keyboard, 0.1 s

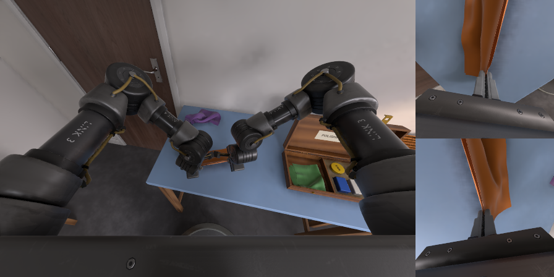R 110 604 339, -7 93 37, -16 -38 91, 3. L -74 603 307, -7 92 38, 16 38 -91, 3. Base. Head 0 52. Camera 648, 0 78 62, 100 0 0

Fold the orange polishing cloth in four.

R> d2 f5 s6 i1 x1 L> d1 f5 s6 i1 j1 x1
